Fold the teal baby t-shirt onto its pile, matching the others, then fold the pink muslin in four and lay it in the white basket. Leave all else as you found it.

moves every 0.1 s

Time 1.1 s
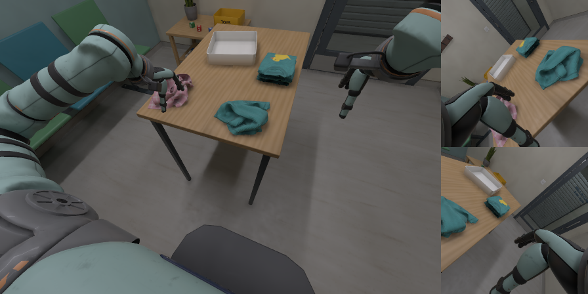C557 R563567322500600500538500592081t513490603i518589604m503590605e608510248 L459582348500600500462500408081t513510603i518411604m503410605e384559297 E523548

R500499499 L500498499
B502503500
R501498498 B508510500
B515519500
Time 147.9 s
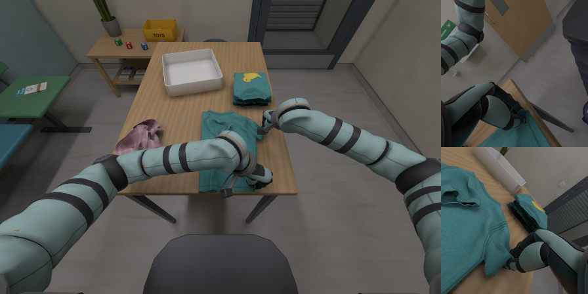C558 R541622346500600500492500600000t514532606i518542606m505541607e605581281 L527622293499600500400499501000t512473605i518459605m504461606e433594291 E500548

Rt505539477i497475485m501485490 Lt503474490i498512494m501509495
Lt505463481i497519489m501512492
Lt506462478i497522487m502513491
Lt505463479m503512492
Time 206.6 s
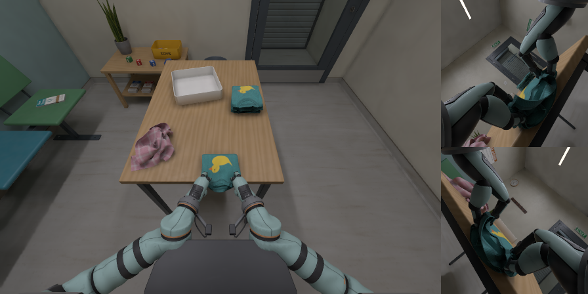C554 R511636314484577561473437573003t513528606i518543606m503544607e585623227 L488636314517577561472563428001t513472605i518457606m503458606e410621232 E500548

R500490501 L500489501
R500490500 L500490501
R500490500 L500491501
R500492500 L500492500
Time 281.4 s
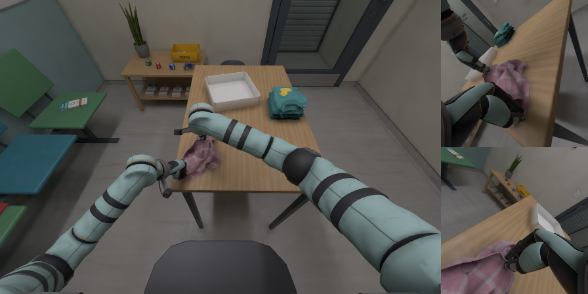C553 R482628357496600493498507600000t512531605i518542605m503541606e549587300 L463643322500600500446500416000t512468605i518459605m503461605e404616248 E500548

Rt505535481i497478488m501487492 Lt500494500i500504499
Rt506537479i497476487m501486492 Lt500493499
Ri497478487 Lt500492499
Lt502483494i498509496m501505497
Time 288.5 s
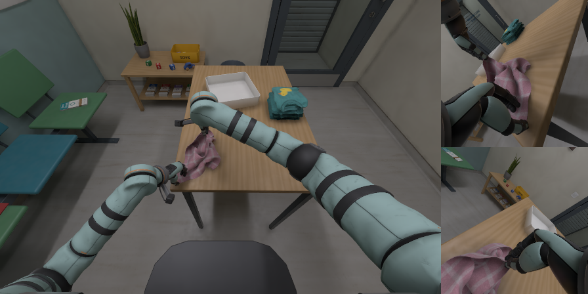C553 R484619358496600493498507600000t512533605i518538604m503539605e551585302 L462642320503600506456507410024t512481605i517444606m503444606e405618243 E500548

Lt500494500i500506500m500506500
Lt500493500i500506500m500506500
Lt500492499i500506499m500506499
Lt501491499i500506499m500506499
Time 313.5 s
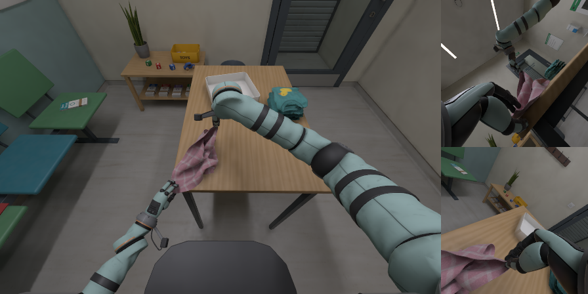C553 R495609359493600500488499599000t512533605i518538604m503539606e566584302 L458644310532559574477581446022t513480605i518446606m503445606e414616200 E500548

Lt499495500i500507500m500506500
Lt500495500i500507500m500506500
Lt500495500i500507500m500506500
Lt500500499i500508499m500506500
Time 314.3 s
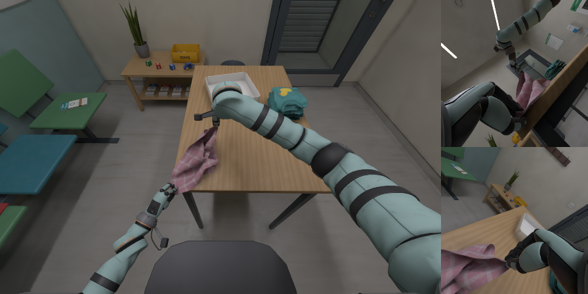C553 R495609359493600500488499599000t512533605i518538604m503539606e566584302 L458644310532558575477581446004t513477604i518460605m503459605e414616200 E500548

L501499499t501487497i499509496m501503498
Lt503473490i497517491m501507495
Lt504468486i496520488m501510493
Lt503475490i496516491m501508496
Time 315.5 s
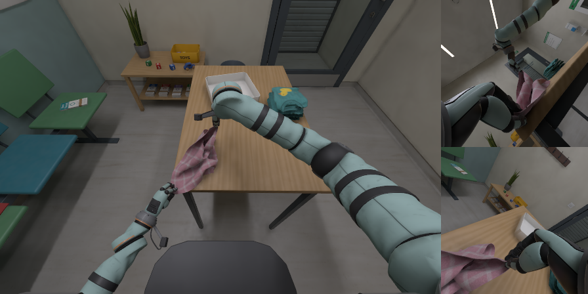C553 R495609359493600500488499599000t512533605i518538604m503539606e566584302 L458642310531562572476579443000t514476605i517464603m503462604e413616200 E500548

L502488504496500502500
L503487505496500502500
L503487506496500502500
L503487505495500502500t500491498i500503499m500501500
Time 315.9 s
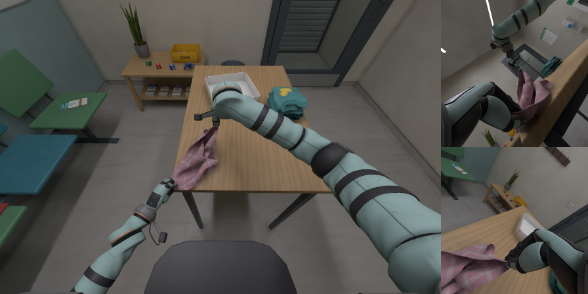C553 R495609359493600500488499599000t512533605i518538604m503539606e566584302 L459638312529568568474574438000t513473605i517463604m503463604e410616202 E500548

L502487504494500503500t501490497i499504498
L502488503494500503500t501489497i499505498m500502499
L503488503494500503500t501488496i499506497m501503499
L503488504494500503500t501487496i500507497
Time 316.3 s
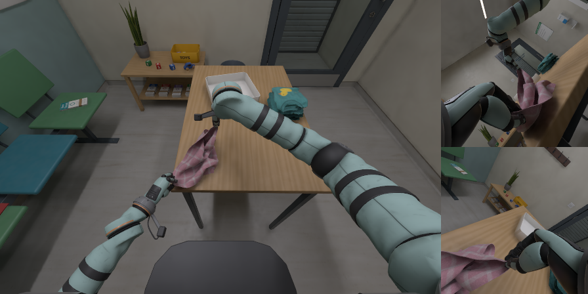C553 R495609358493600500488499599000t512533605i518538604m503539606e566584302 L460634314526574562471567432000t512472604i517463604m503463604e406615207 E500548

L503488505494500502500i499508496
L502490503495500502500t502486495m500504498
Lt501485495
Lt502484494
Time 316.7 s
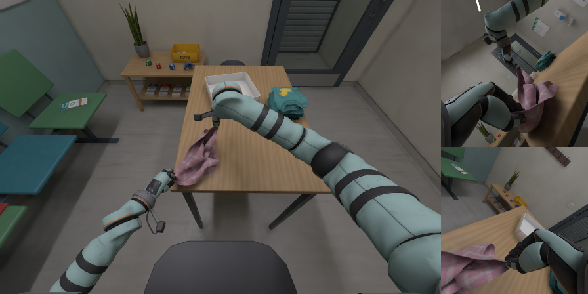C553 R495609358493600500488499599000t512533605i518538604m503539606e566584301 L460631315524579557469561427000t513472604i520464603m504463605e404616211 E500548

hold
hold
R501498499 L501498500500501500500t501484494i496507496
R504494499501499501500 L500491504500503501500e484494515
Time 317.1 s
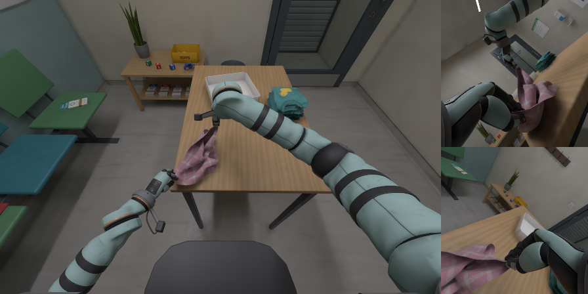C553 R495609358493600501488499599000t512533605i518538604m503539606e566584302 L460630315525579556468561428000t513471604i519464603m504463605e403615212 E500548

R508489499503498502500 L498485508499506503500e473489526
R509487499503498502500 L497482509499507504500i497508496e470486530
R509488499503499502500 L497481509500508504500i497509496e471484530
R509487499503499503500 L497481510500508503500e473481531
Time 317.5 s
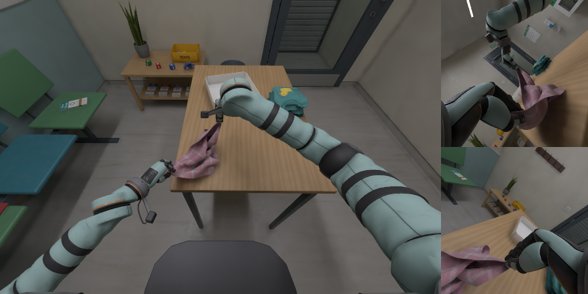C553 R498604358490599504486494599000t512533605i518538604m503539606e570584301 L459624319526581553458559431000t512471604i518463604m504463605e391610223 E500548

R509487499503498503500 L498481510499507503500
R509487499504498503500 L498481509499507503500
R509487499504499503500 L498481509499508503500
R509487498503499503500 L498481510499508504500
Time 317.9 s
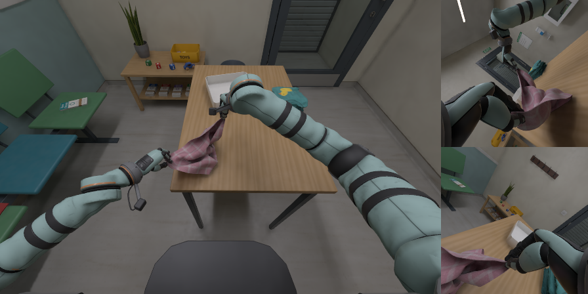C553 R502599359485598510484487598000t512533605i518538604m503539606e576583300 L458615324528583548447555436000t512471604i518464603m504463605e381599236 E500548

R509488498503498502500 L498481510500508504500m501505497
R509488499503498502500 L498481510500508503500
R509487499503499503500 L497481510499508503500
R509487499503499503500 L498481509499507503500
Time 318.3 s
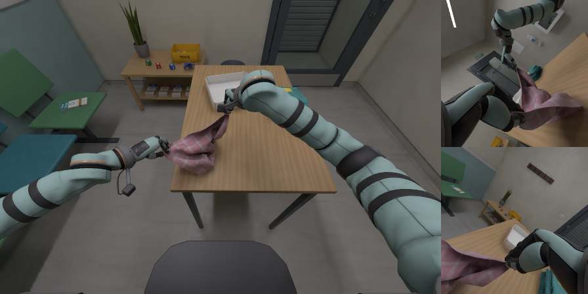C553 R505594358481597513483483597000t512533605i518538604m503539606e580583299 L457609328529585545438552442000t512471604i518464603m506463605e373584248 E500548

R510487499503498503500 L498481509499507504500
R509487498503498503500 L498481509499508504500
R509488499503499502500 L498481510499508503500t503482494i498509495
R508487499503499502500 L499481510501508503500t502484495i498508496
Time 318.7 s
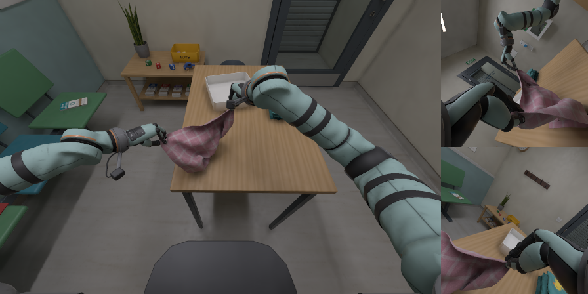C553 R509589359477596518481478596000t512533605i518537604m503539606e585582297 L455600333529587540428548450000t512471604i518463603m506463605e370567257 E500548

R507485499503499502500 L499481510502507503500t503483494i498510495
R507485500503499501500 L499480510502507503500t502485494i498509495m498505497
R507485500503499501500 L499480510502508503500
R507485499503500501500 L500480510503508502500
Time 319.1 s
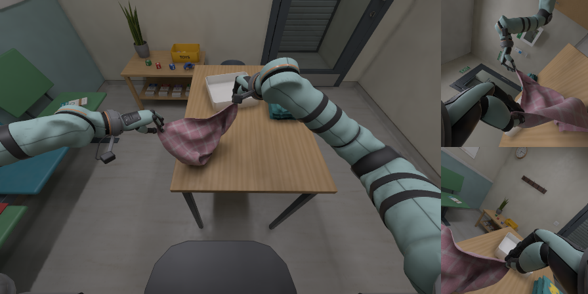C553 R512583359475594522480473594000t512533605i518537604m503539606e587580297 L454592338530587540421546460000t512470604i518463603m503463605e370552263 E500548

R507485499503500501500 L500480510503507502500
R506485500502499501500 L501481510502507503500i498509496
R506485500502499501500 L501481509502508503500
R507485499503500502500 L500480510503508502500t503485495
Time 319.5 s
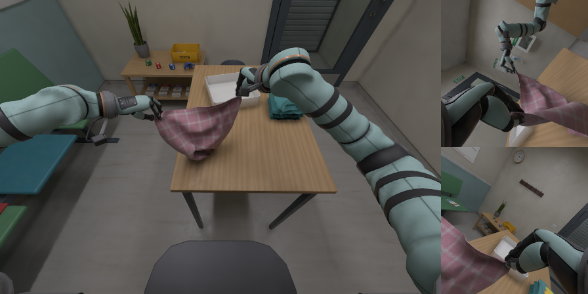C553 R514577359474593524480470593000t512533605i518537604m503539606e590578297 L454585342531587539416544469000t511471604i517463604m503463605e372552266 E500548

R507485499503500502500 L500481510503508502500
R507485500503499501500 L500481510502507503500t504481493i498511494m502506497
R506485500503499501500 L500480510502507503500t504478490i498513492m502507496
R506485499503500501500 L500480510503508502500t503485495i499509496m502505498
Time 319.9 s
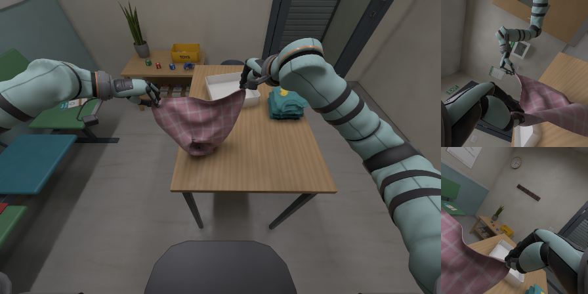C553 R517571360471591529480465592000t511533605i518537604m503539606e592576297 L454576348533586539411542483000t511470604i518464603m503463605e374553271 E500548

R507485499503500501500 L500481510503508502500t503481493i498511495m502506497
R507485499502499501500 L500481510502507503500t504478491i498513493m501507496
R507485500502499501500 L500480510502507503500t505474488i498515491m500509494e510494516
R507485500503500501500 L499480510503507503500t505471486i497517490m502509494
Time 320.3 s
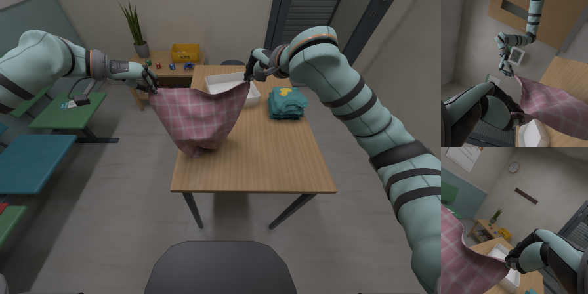C553 R519565360470590532480461590000t511533605i518537604m503539606e594574297 L453568353534586538408539495000t511470604i517464603m503463605e378553277 E500548

R506485499503500502500 L500481510503507503500t506469483i497519488m502510493
R506485499503499502500 L500481510503507503500t506468482i497520487m501511493
R507485499503499501500 L500480510502507502500
R507485499503500501500 L499480510502507502500
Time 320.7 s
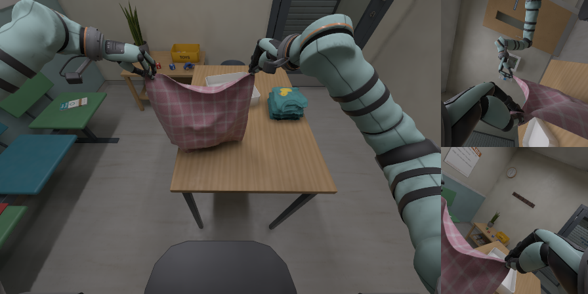C553 R522559360468588535480458588000t511533605i518537604m503539606e596572296 L453562357535586537407536505000t511470604i517465603m504463605e382551283 E500548

R506485500503500501500 L499481510503507503500
R506485500503499501500 L500481510503507503500
R506486499502499501500 L500482509503507503500t506470485i497517489m501510494
R504490499 L500488505t506469484i497518488m501510493
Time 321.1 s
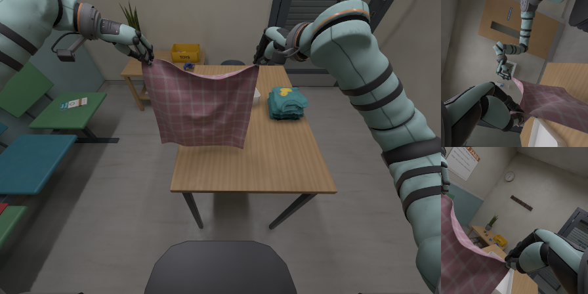C553 R524554361467586538480454587000t511533605i518537604m503539606e598570296 L453554362536586537407532517000t511469603i517465603m504463605e389547290 E500548

R502495499501500501500 Lt506470485i497517489
R500498498 Lt505477490i498513492m501507495
L500498498t504485495i499508496m501505498
Lm501505497
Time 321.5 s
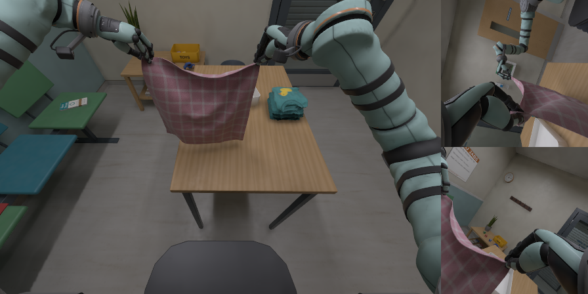C553 R524553361466586538480453586000t511533605i518537604m503539606e598569296 L453553363536586537407531518000t511470604i517464603m505462605e389547291 E500548

hold
hold
hold
hold
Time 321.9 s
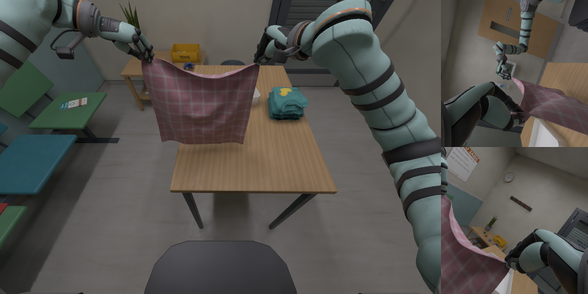C553 R524553361466586538480454586000t511533605i518537604m503539606e598569296 L453553363536586537407531518000t511470604i517464603m506462605e389547290 E500548

hold
hold
hold
hold
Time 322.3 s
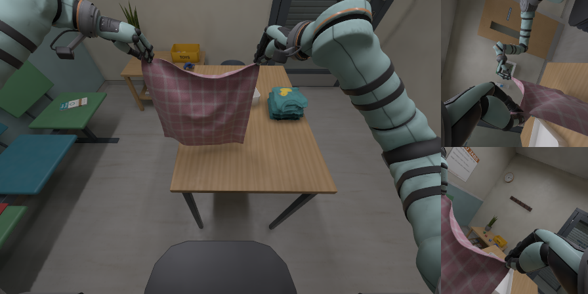C553 R524553361466586538480454586000t511533605i518537604m503539606e598569296 L453553363536586537407531518000t511470604i517464603m506462605e389547290 E500548

hold
hold
hold
hold
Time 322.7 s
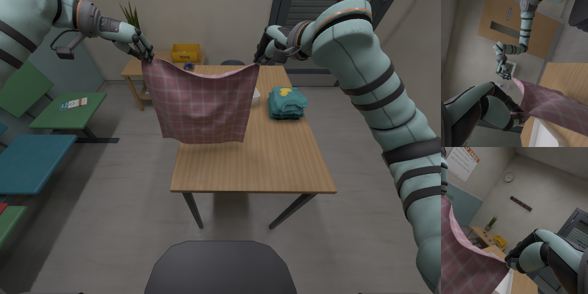C553 R524553361466586538480454586000t511533605i518537604m503539606e598569296 L453553363536586537407531518000t511470604i517464603m506462605e389547290 E500548

hold
hold
hold
hold
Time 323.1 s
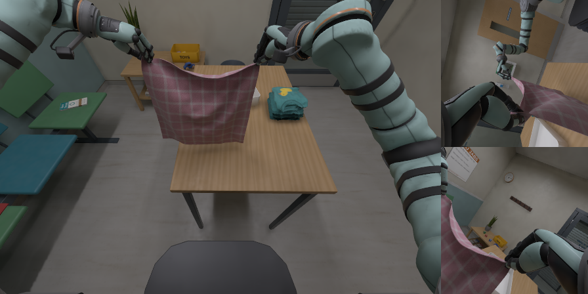C553 R524553361466586538480454586000t511533605i518537604m503539606e598569296 L453553363536586537407531518000t511470604i517464603m506462605e389547290 E500548

hold
hold
hold
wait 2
R501499499 L501498499
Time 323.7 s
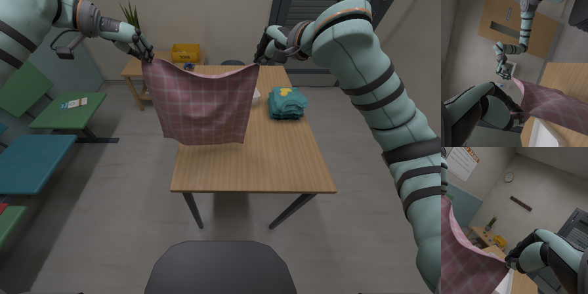C553 R524553361466586538480454586000t511533605i518537604m503539606e598569296 L453553363536586537407531518000t511470604i517464603m506462605e389547290 E500548

R504498503 L502499503
R506498508501501500500 L503499508501499500500
R507498510502502500500 L504499510502498499500e509506508
R507498509502502500500 L504500509502497499500e509508509
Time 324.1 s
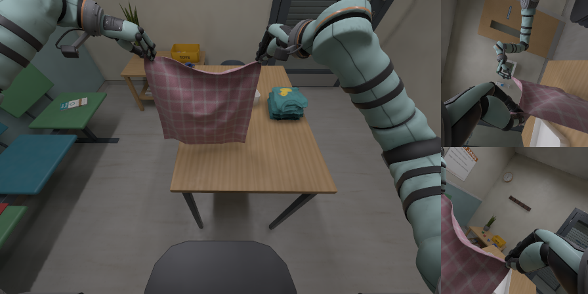C553 R526553364466585540481453586000t511533605i518537604m503539606e598570296 L454553366536585539407531517000t511470604i517464603m506462605e391547293 E500548

R507497509502501500500 L504500509
R506497509502501500500 L504499509501498500500
R507498509502502501500 L504499509502497499500
R507498509502502501500 L504499509502497499500
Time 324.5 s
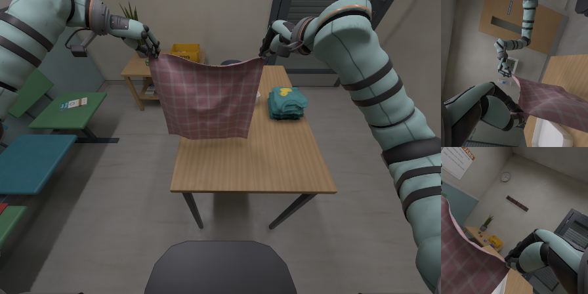C553 R529552369467584543483450585000t511533605i518537604m503539606e597570296 L455554371535584541406532514000t511470604i517464603m506462605e394549295 E500548

R507498509502501500500 L504499509502498499500
R506497509502501500500 L504499509502498499500
R507497509503502500500 L504499509501498500500
R507497509 L504499509501498500500
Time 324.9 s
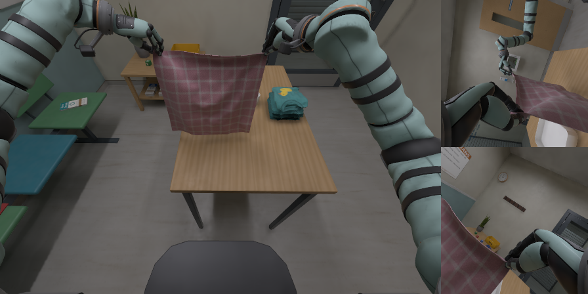C553 R532552374468583546485448584000t511533605i518537604m503539606e597570296 L457554376535583544406533512000t511470604i517464603m506462605e398549297 E500548

R507498509502501501500 L504499509502497499500
R506498508502501501500 L503499508
R504498504 L502499504501499500500
hold
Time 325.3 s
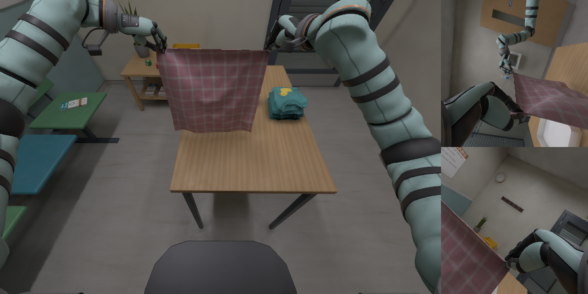C553 R534552377468582548486446583000t511533605i517537604m503539606e597570296 L458554379534582546406534510000t511470604i517464603m506462605e400549299 E500548

R500498499
hold
hold
hold
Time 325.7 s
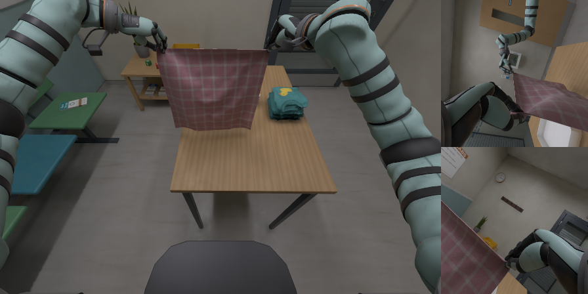C553 R534552378468582548486446583000t511533605i517537604m503539606e597570296 L458554379534582546406533510000t511470604i517464603m506462605e400549299 E500548

L500498499
hold
hold
hold
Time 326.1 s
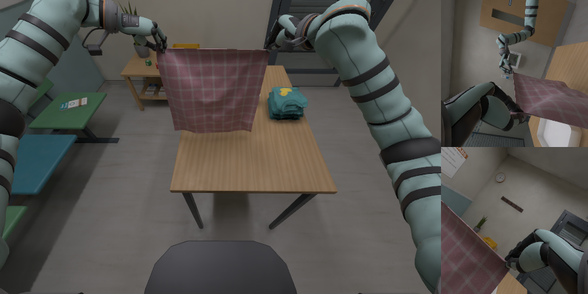C553 R534552378468582548486446583000t511533605i517537604m503539606e597570296 L458554380534582546406533510000t511470604i517464603m506462605e400549299 E500548

hold
hold
hold
hold
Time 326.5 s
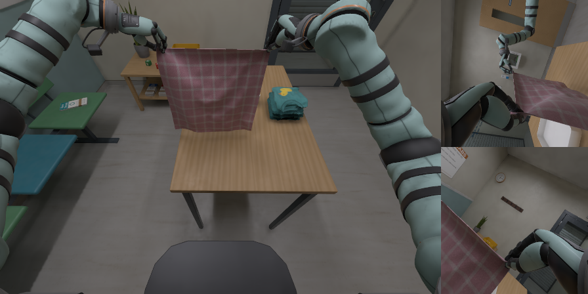C553 R534552378468582548486446583000t511533605i517537604m503539606e597570296 L458554380534582546406533510000t511470604i517464603m506462605e400549299 E500548

hold
hold
hold
hold
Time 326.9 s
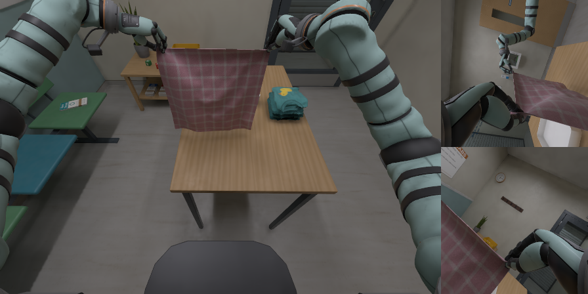C553 R534552378468582548486446583000t511533605i517537604m503539606e597570296 L458554380534582546406533510000t511470604i517464603m506462605e400549299 E500548

hold
hold
hold
hold
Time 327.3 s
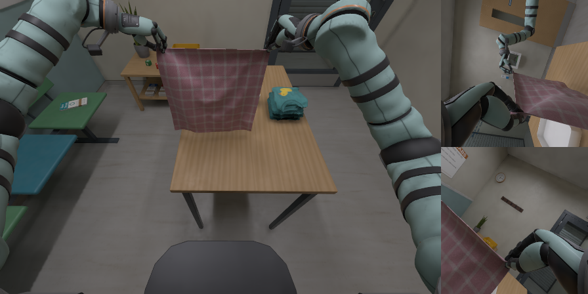C553 R534552378468582548486446583000t511533605i517537604m503539606e597570296 L458554380534582546406533510000t511470604i517464603m506462605e400549299 E500548

hold
hold
hold
hold
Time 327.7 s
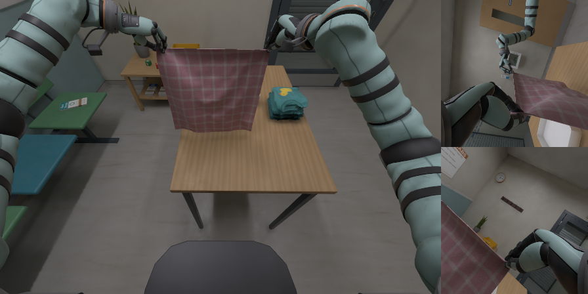C553 R534552378468582548486446583000t511533605i517537604m503539606e597570296 L458554380534582546406533510000t511470604i517464603m506462605e400549299 E500548

hold
hold
hold
hold
R500502495 L500503495
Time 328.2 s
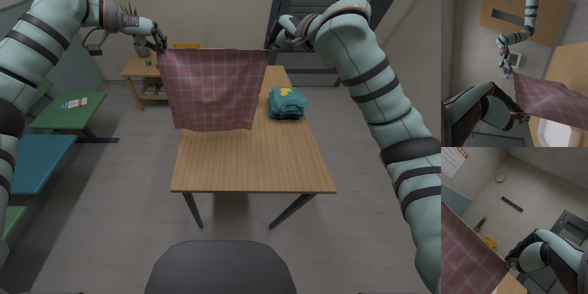C553 R534552378468582548486446583000t511533605i517537604m503539606e597570296 L458554380534582546406533510000t511470604i517464603m506462605e400549299 E500548

R500506491499500500500 L500507491499500500500
R500508490 L500508489
R499508490499500500500 L500508490499500500500
R499509490499499500500 L501508490499501500500
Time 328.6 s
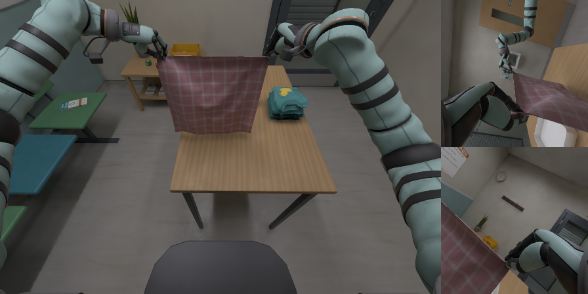C553 R534555374468582547486447584000t511533605i517537604m503539606e598573294 L458558376534582545406533509000t511470604i517464603m506462605e397552297 E500548

R500509490499499500500 L501508490499501500500
R500508491499500500500 L501508490
R499508491498500500500 L501508490499501500500
R499508489498499500500 L500507489498501500500
